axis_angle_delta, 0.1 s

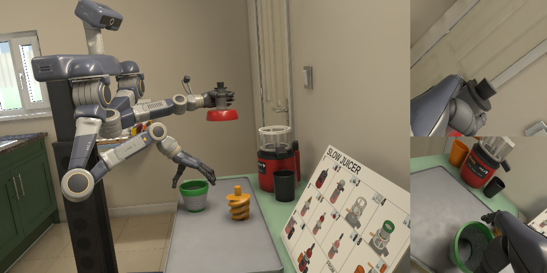R 377 -145 96, -1 0 -100, 98 18 -1, 96, tips 15 -23 117, 21 116 120, 4 117 118, -13 118 115, -28 115 95. L 536 176 388, 99 -17 0, -17 -98 -4, 5, tips 13 -28 121, 17 -52 123, 4 -45 121, -12 -50 122, -30 -52 108. Base. Camera 561 -1261 502, -11 97 -20, 99 9 -10

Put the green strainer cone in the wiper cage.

right position: 0.0 0.0 -0.3; rotation: 0.64 -0.77 0.06 0.1; thumb: -0.1 -0.1 -0.1; index: 0.1 0.4 -0.3; middle: 0.0 0.0 0.0; ring: 0.0 0.0 0.1; little: 0.0 0.0 0.0
left position: 0.0 0.0 0.0; rotation: -0.44 0.90 -0.02 0.2; gripper: 0.0; thumb: -0.3 -2.2 -0.6; index: 0.3 1.6 -0.6; little: 0.3 0.3 -0.1
base: 0.0 0.0 0.0
